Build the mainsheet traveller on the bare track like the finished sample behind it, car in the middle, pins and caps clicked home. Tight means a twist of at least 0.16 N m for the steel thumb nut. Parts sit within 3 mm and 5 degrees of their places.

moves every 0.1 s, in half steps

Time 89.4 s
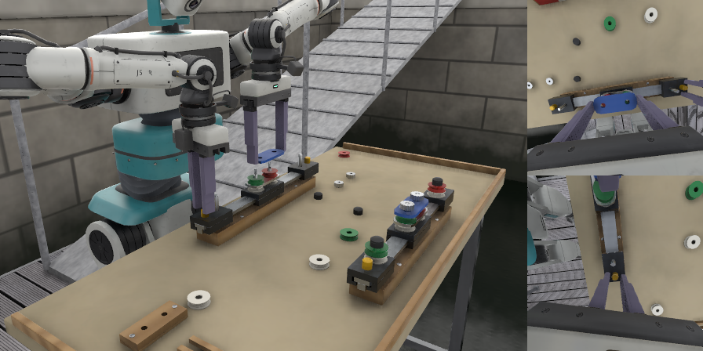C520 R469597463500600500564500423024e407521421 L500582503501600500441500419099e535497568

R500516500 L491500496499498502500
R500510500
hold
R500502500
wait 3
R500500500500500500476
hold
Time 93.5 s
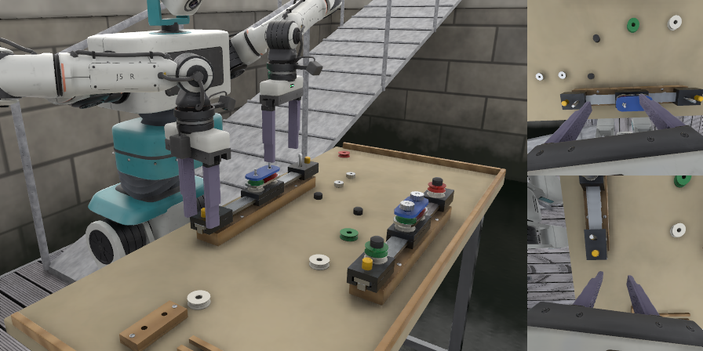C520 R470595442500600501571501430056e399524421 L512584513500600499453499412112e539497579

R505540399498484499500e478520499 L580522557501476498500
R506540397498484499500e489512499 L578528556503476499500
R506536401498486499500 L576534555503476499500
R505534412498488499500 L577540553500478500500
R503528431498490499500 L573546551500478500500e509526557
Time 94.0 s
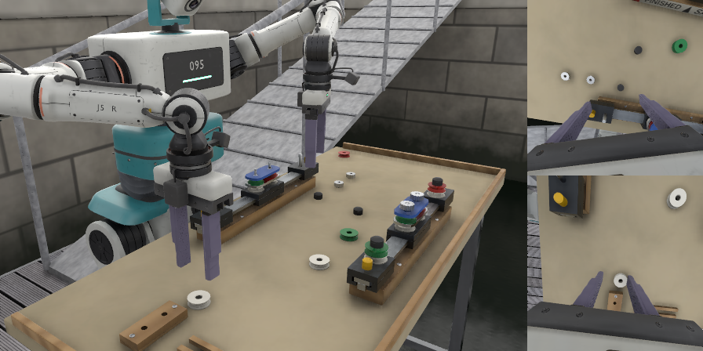C520 R471605417500600501580501440056e396528420 L533593528499600499474499404112e545505598

R504516453498492499500 L570550550501478498500
R503508475 L563550545501482498500
L554548540501484498500e510542540
R500500500 L543538531501488498500e510542531
L527524519501492498500
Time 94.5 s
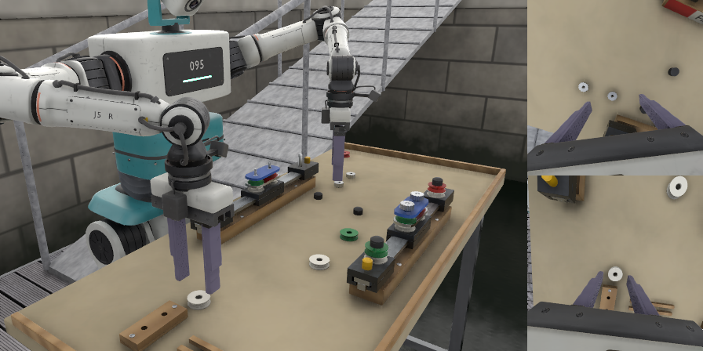C520 R471607412500600500581500442056e397529420 L548605539500600500488500401112e547514610

L514512509500496500500
L505504503500498500500
R500500500
L500500500
hold
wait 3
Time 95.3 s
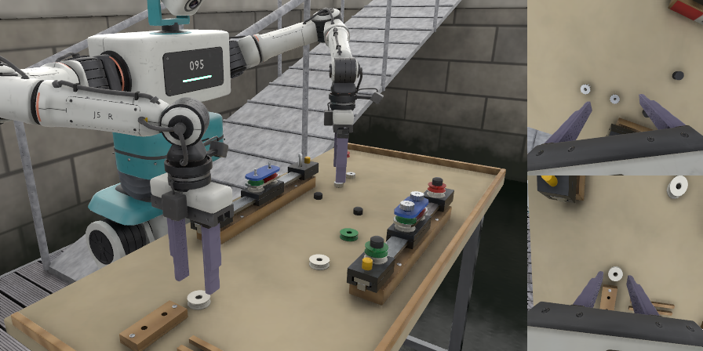C520 R471607412500600500581500442056e397529420 L549607539500600500490500401112e547516611

R502528501 L500526500500500500460
R503552499 L502550501500500500460
R503546499 L502546501500500500460
R503524499 L499524502
L497508501498500499460
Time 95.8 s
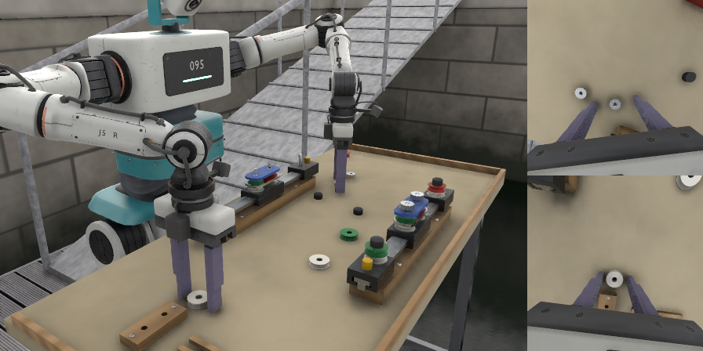C520 R472615412500600500581500442056e399532419 L549615540500600500490500401076e549519609

L500502500500500500460
R500500500 L500500500500500500470
L500500500
hold
hold
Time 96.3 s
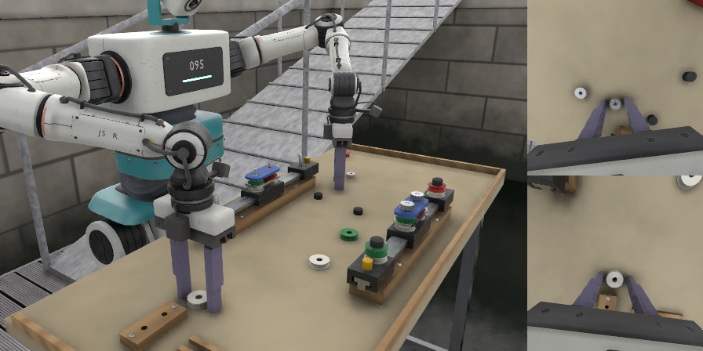C520 R472615412500600500581500442056e399532420 L549615540500600500490500401042e549520610

R500500500500500500460 L500500500500500500460
R500500500500500500460 L500500500500500500460
R500500500500500500460 L500500500500500500476
hold
R500500500500500500460
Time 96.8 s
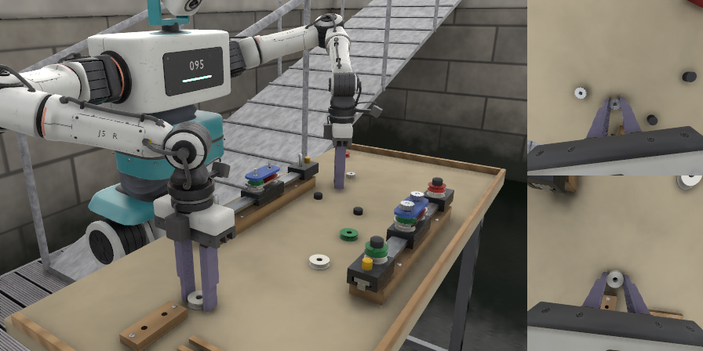C520 R472616412500600500581500442037e399532419 L549615540500600500490500401024e549520610

R500500500500500500490
R499496502500500500490 L500498500
R500482504500500500490 L498484499500498500500
R500466509 L494468495
R501456527 L482452487500494500500
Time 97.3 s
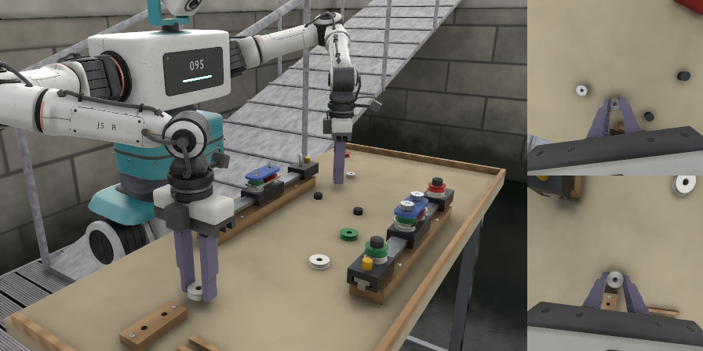C520 R472611413500600500581500442037e398531420 L548610539500600500491500400024e548518610

R504452548e501476503 L470440479500490500500
R504454572 L453436469502484501500
R506456591 L439440461502480501500
R506458596 L431448455500476500500
R507458598 L427454453500476500500
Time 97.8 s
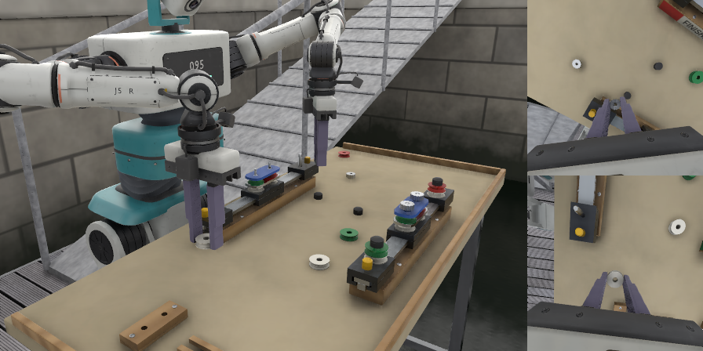C520 R473598435500600499581500442037e399526420 L533595529501600500509500400024e547509602

R507458600 L424458450499476502500
R507458598e539468507 L424460450499474502500e481460436
R507460598e544462509 L424462450499474502500e475458435
R507464598 L426464450499474502500
R506476591 L431472455497476501500
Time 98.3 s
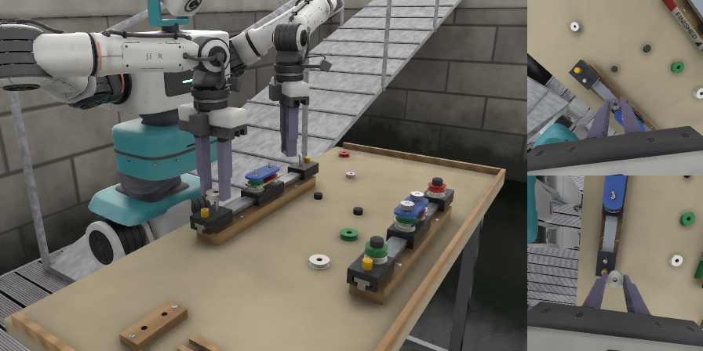C520 R475588462500600499581500442037e410517422 L512584516500600501532500405024e541499584

R505486579 L442480462498480499500
R504494559 L460488473500486500500
R503498537 L475492482499492502500
R501500518 L488498492
hold
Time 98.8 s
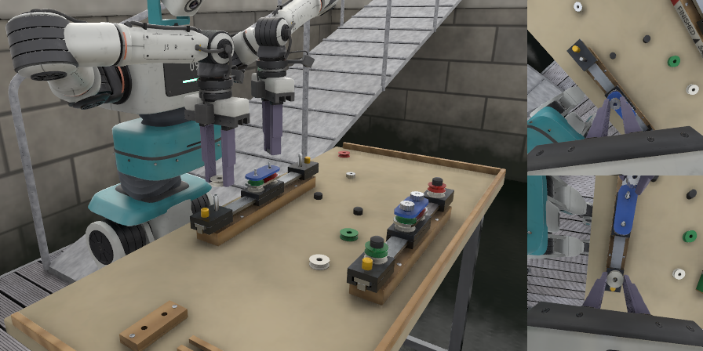C520 R476586473500600500581500442037e419514424 L504582511500600500541500409024e537495576

hold
R501502498
hold
hold
hold
R495504491 L496504498
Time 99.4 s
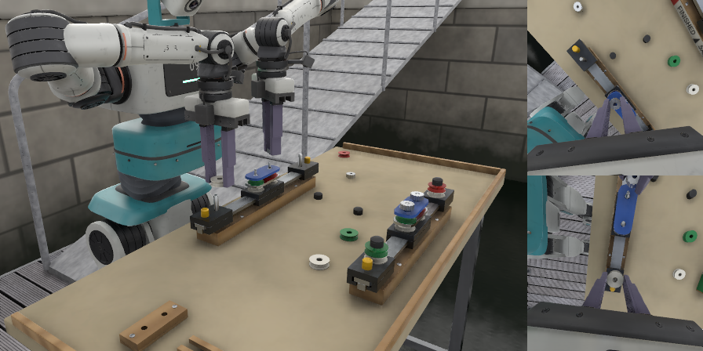C520 R476587473500600500581500442037e419514424 L504582511500600500541500409024e537495576

R490510484 L492510494
R490514484 L492516494
R494518489 L495518497
R498520495 L497520501
R498522499e501504498 L498520499
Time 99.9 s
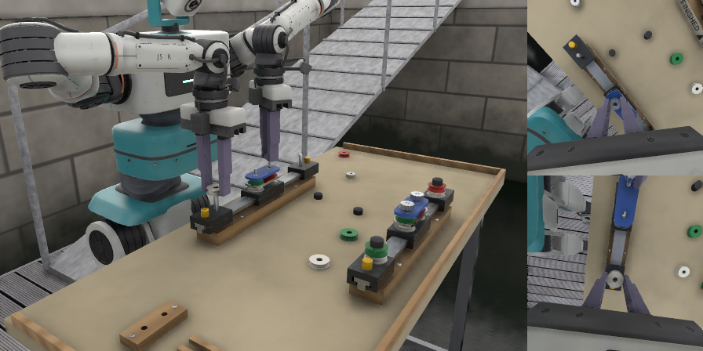C520 R474591470500600500581500442037e416517423 L503586510500600500541500409024e537497573

R498526499e503504499 L500516500
R500528500 L500510500
R500530500 L500508500
R500528500 L500508500
R502522501 L500506500
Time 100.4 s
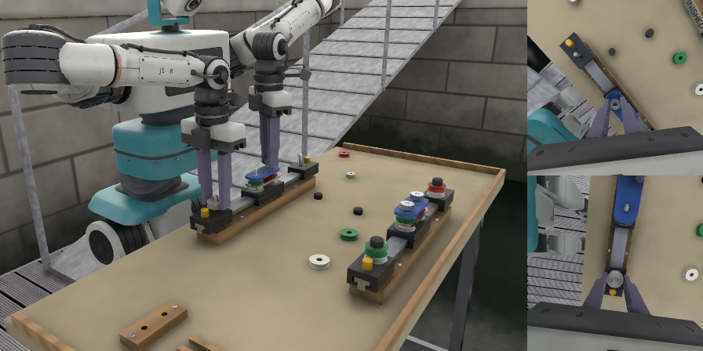C520 R474598470500600500581500442037e417519422 L502589510500600500541500409024e537498572

R500514500
hold
hold
R500500500500500500519
hold
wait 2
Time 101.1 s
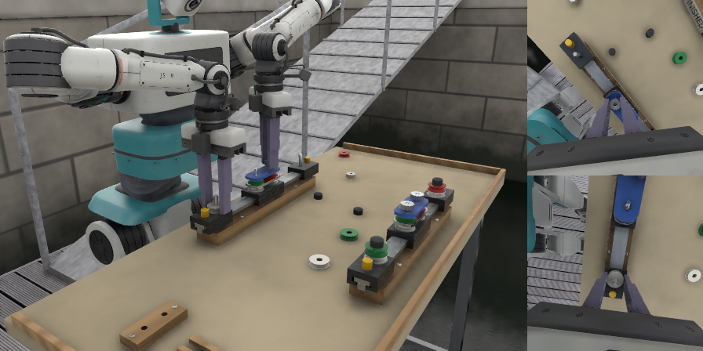C520 R474600470500600500581500442044e418520422 L502590510500600500541500409024e537498572

hold
hold
R500498500 L500502500500508500500
R503482499 L500502500500548500500e505510498
R504464500 L500502500500592500500
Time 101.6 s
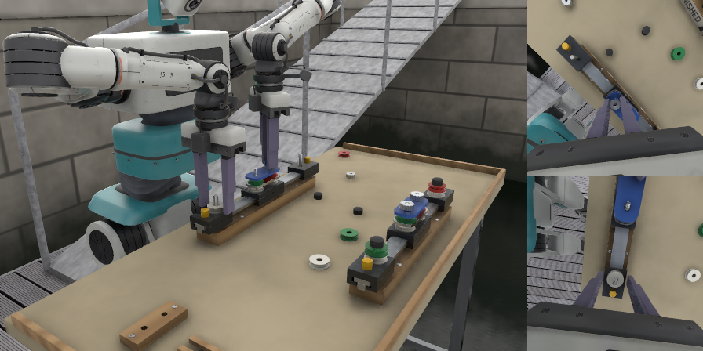C520 R474598470500600500581500442056e417520422 L502590510500600500527500404024e538499572

R513450500 L500502500500614500500
R529446500 L500502500500620500500e514530498
R551462499 L500502500500620500500
R572482498e557484520 L500502500500618500500
R589506497e571492524 L500502500500618500500
